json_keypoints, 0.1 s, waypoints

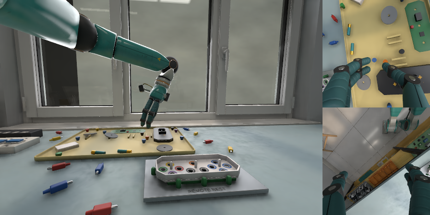R 347 -270 237, 0 0 -100, 0 100 0, 126, tips 0 -75 146, 12 74 147, -12 74 147. L 531 364 76, -31 21 -93, 88 44 -19, 25, tips 0 22 146, 12 -20 147, -12 -21 147. Base. Head 34 6. Camera 163 52 183, 82 56 -10, 56 -83 0
{"right": {"points": [346.3, -269.8, 356.9, 346.6, -343.0, 237.0, 346.6, -196.9, 236.8], "thumb": [0.0, -74.9, 145.6], "index": [11.5, 73.6, 146.7], "middle": [-11.5, 73.6, 146.7]}, "left": {"points": [567.8, 338.7, 187.3, 550.6, 374.3, 71.8, 510.6, 354.5, 80.6], "thumb": [0.0, 22.0, 145.7], "index": [11.5, -20.5, 146.7], "middle": [-11.5, -20.6, 146.8]}, "base": [0.0, 0.0, 0.000], "head": [0.598, 0.099]}

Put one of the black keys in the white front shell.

{"right": {"points": [346.4, -269.7, 356.9, 346.7, -342.8, 236.9, 346.6, -196.7, 236.8]}, "left": {"points": [599.4, 375.3, 168.8, 572.7, 418.9, 58.8, 540.7, 404.9, 66.9], "thumb": [0.0, 17.2, 144.1], "index": [11.5, -16.9, 145.7], "middle": [-11.5, -16.7, 145.8]}, "base": [0.2, -0.1, 0.000], "head": [0.592, 0.102]}
